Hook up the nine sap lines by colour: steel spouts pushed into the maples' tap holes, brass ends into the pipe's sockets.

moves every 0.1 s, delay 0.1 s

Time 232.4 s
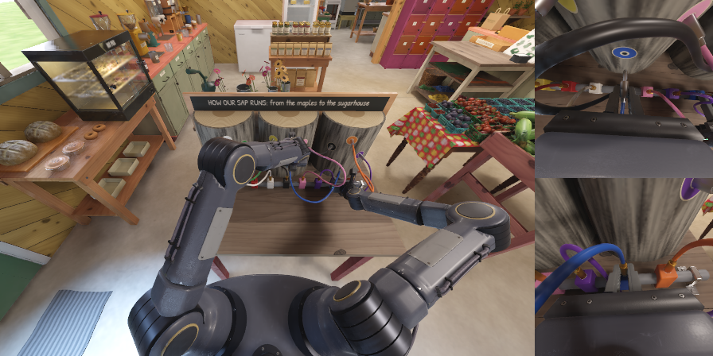C550 R587676398500550587600499500012e621598296 L525652396500586551600501499014e479565315 E500550

R500523496
hold
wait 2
R499522495493500501500
R499523495
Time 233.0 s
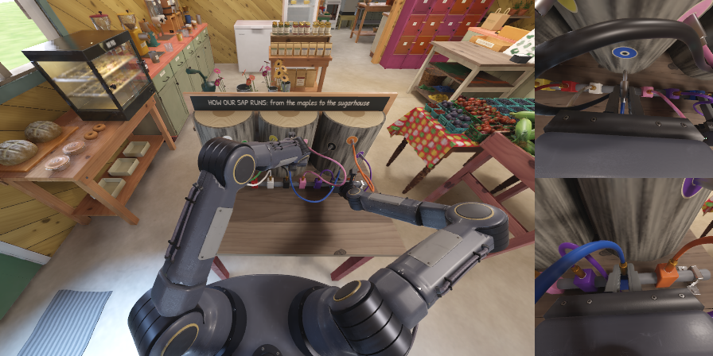C550 R587677398500550587600499500012e621599296 L525652396500586551600501499014e479565315 E500550

R499523495493500502500
hold
hold
R499514496496500501500
R499508497498500501500
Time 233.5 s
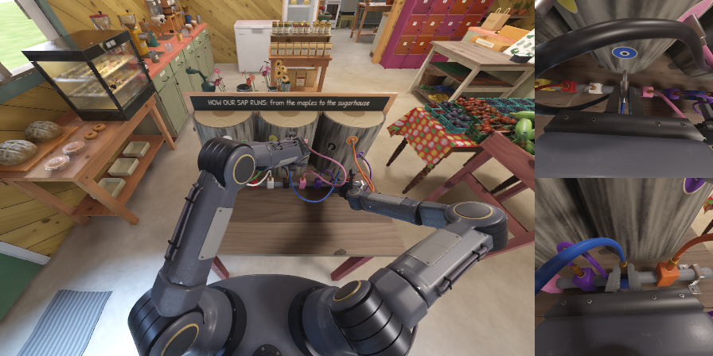C550 R587678397500551586600500500012e621599296 L525652396500586551600501499014e479565315 E500550

R499503498499500500500
R499500499501500500510
R499499499501500500507
hold
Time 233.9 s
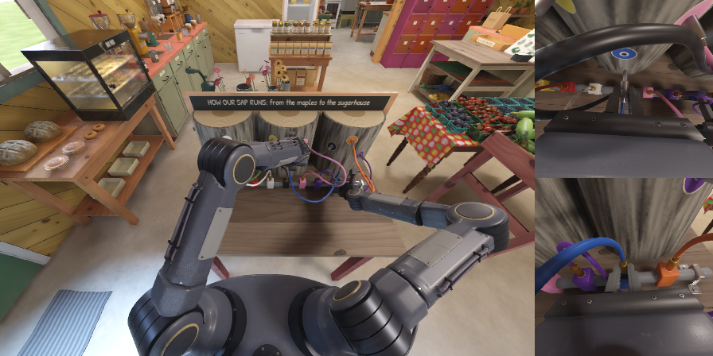C550 R587677397500550587600500500012e621599295 L525652396500586551600501499014e479565313 E500550

hold
hold
hold
R498498499
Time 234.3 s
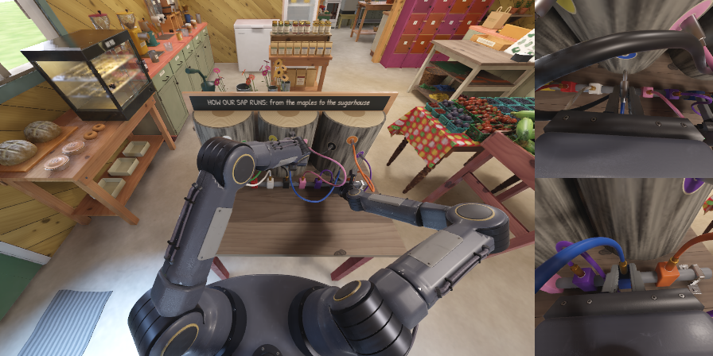C550 R587677397500550587600500500019e621599294 L525652396500586551600501499014e479565313 E500550

R499494500
R499488500
R499484501
R499483501
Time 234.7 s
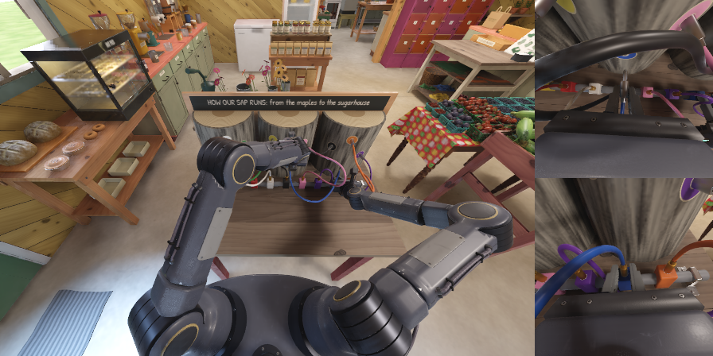C550 R587674397500550587600500500019e620595294 L525652396500586551600501499014e478565313 E500550

R499485500
R499487500
R499492500
hold
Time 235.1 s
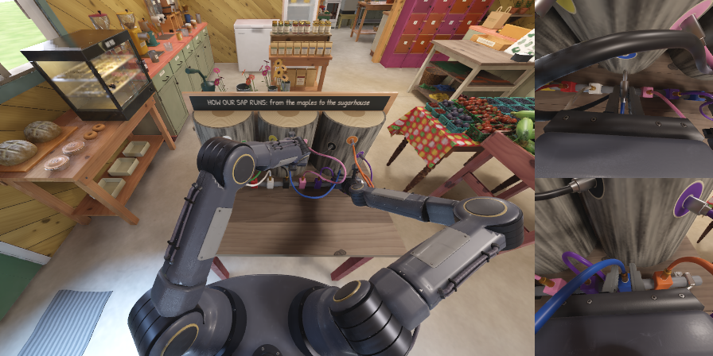C550 R587669397500550587600500500019e619591294 L525652396500586551600501499014e479565313 E500550

R499499499
R499499499500500500481
hold
hold
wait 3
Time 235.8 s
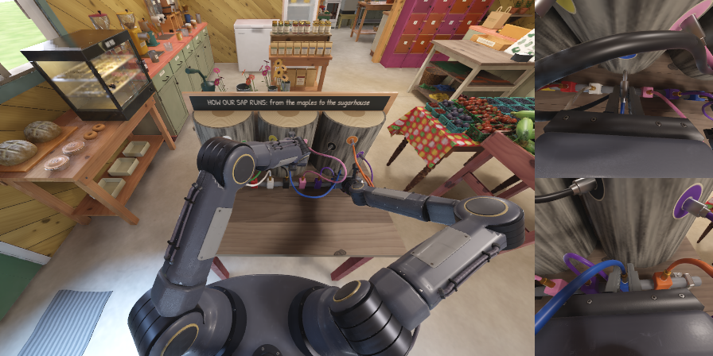C550 R587669397500550587600500500006e619591294 L525652396500586551600501499014e479565313 E500550

hold
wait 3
R499502499
R499506498499500500500
R499512498498500500500
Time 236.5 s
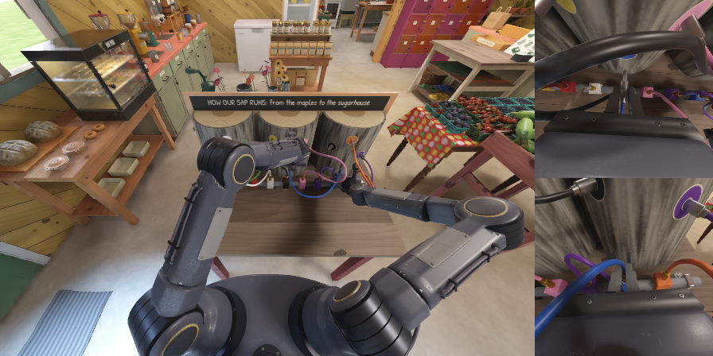C550 R587669398500549587600500500006e619591294 L525652396500586551600501499014e479565313 E500550

R499517497496500501500
R499522496494500501500
R500525495493500501500
R500527494
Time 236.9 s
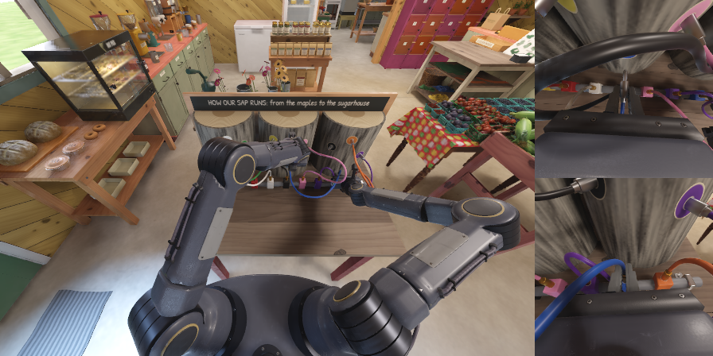C550 R587670399500549587600499500006e620593296 L525652396500586551600501499014e479565315 E500550

hold
R500527495492501502500
hold
hold
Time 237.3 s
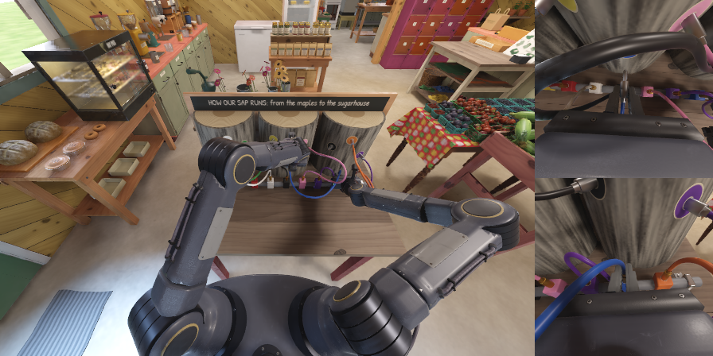C550 R587670399501549587600499500006e620593296 L525652396500586551600501499014e480565315 E500550

hold
R499513497496500501500
R499501499500500500500
R499498500
R498498499500500499520
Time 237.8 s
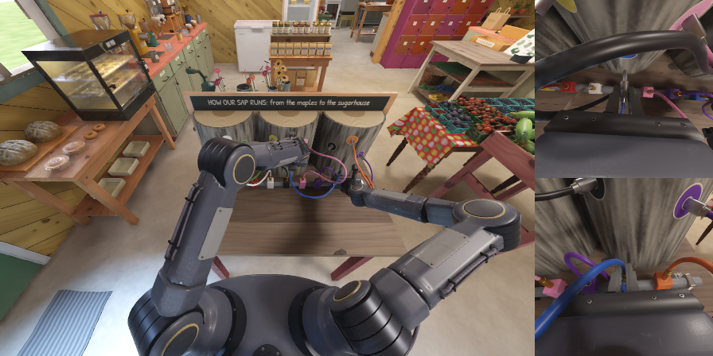C550 R587669398501548588600499500006e620593294 L525652396500586551600501499014e479565314 E500550

R498498499500500499500
R499499499
R499499499
R499499498 L498500500
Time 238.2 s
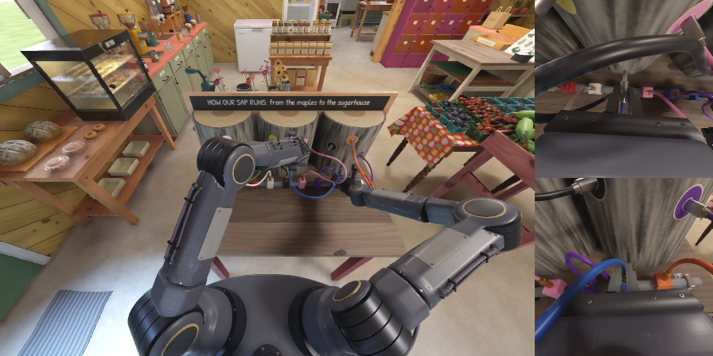C550 R587669398501548588600499500018e619593294 L525652396500586551600501499014e478565313 E500550

R498497495 L497500505499500499500
R499496493500500500497 L496500511
R500495491502501499500 L496500514
R501495490506501499500 L498500513
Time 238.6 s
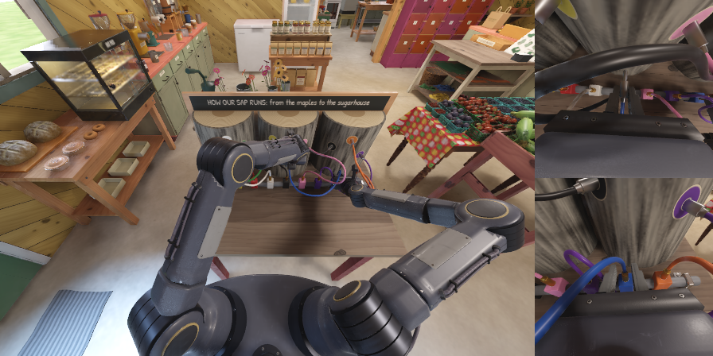C550 R587668396501548588600498500026e620592292 L524652399500587549600500499014e477567316 E500550

R503493486511502497500e514520484 L499500512
R505491482514503496500e516526480 L499500511
R504489479515503496500e515528479 L499499512
R504489477515503497500e513527479 L499499513
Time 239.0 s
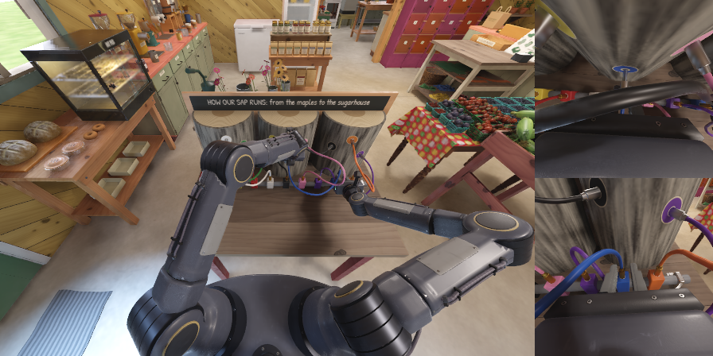C550 R588665389506534594600494496023e626601284 L524652404500587549600500499014e478572319 E500550

R503489474512502498500e512519476 L498498515502500499500
R503490472508501500500 L497497517504500499500
R503492470504500501500 L495497518505499499500
R502493469502500502500 L495496518505499499500
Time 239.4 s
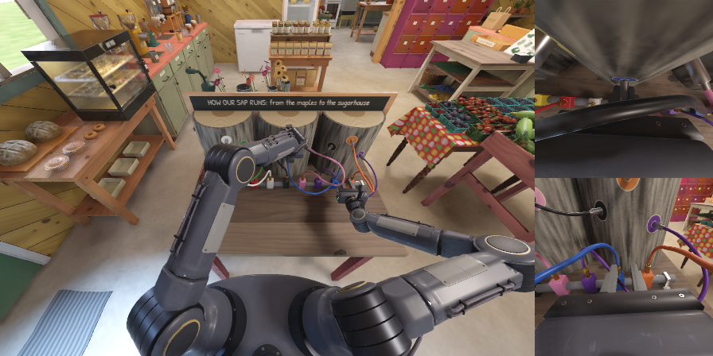C550 R590661379509519598600494492023e630606274 L524653409501587550600499499014e478576322 E500550

R502493469500499503500 L494496518
R502494469498499503540
R504495470496499502540
R505495469494499502540
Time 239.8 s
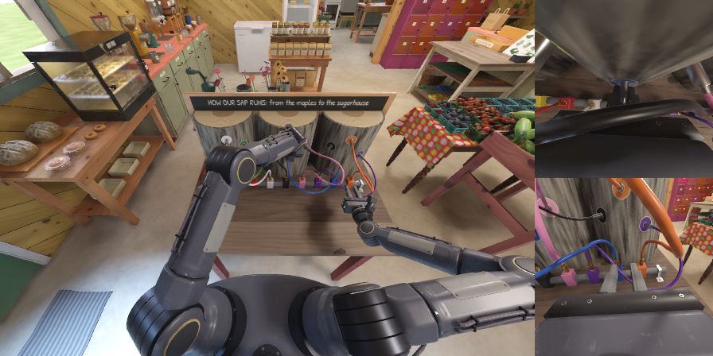C550 R591658368507520598600497493023e632603265 L524653410501587550600499499014e478576323 E500550

R510494467490499502540
R514495465487500502540e484447465
R516496466485500502533e476443469
R515497470485500501500e473448474
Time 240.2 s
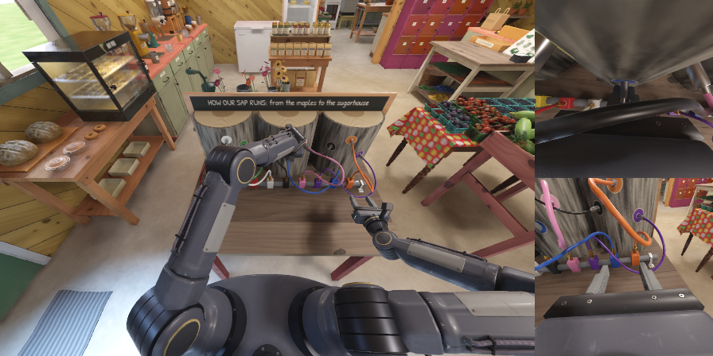C550 R596656353506533594600499494062e628586251 L524652410501587550600499499014e478576323 E500550

R512497477487500501500e476460480
R508499486491500501500e483475488
R504500494
hold
